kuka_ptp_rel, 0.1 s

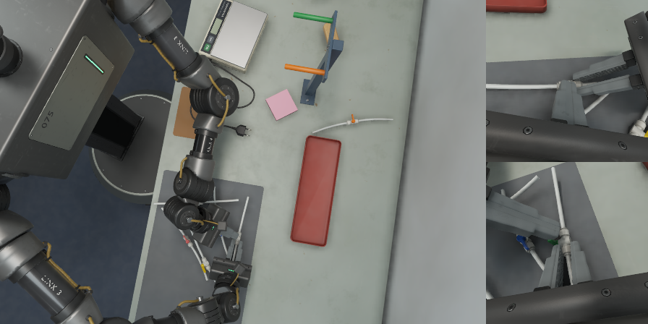R joints 78 29 -123 65 -21 44 -138, 568 -166 17, -15 71 -69, 98 21 0, 12. L joints 48 -9 -85 75 -10 -83 -86, 546 -140 36, 72 -2 -70, -4 -100 0, 0. Torso joints 798. Base. Camera 523 -44 1175, -4 10 -99, 90 43 1

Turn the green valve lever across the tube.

R: GRIP(0.4)
L: PTP_REL {A1 -0.07, A2 0.42, A3 0.06, A4 0.72, A5 -0.07, A6 -0.30, A7 0.01}
